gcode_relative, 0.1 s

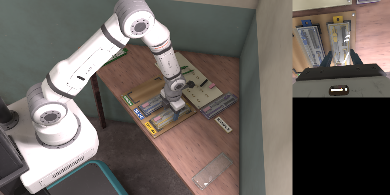R 505 -120 35, 0 0 -100, -5 -100 0, 57. Base. Camera -39 -668 1151, 36 49 -80, 80 -60 0

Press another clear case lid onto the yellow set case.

G91 G1 X0.0 Y0.0 Z2.5 A0.0 B0.0 C0.0 S48.5
